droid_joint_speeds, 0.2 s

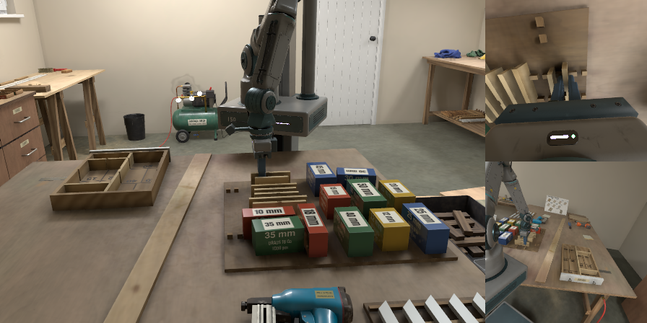R joints -43 46 -24 120 47 24 44, 449 161 43, -1 0 -100, -89 -45 1, 8. Torso joints 588. Base. Camera 1479 575 485, -86 -39 -34, -41 91 -3

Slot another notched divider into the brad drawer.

[-0.23, -0.27, -0.29, 0.07, -0.24, 0.26, 0.21, 1.00, 0.000, 0.000, 0.000, 0.00]
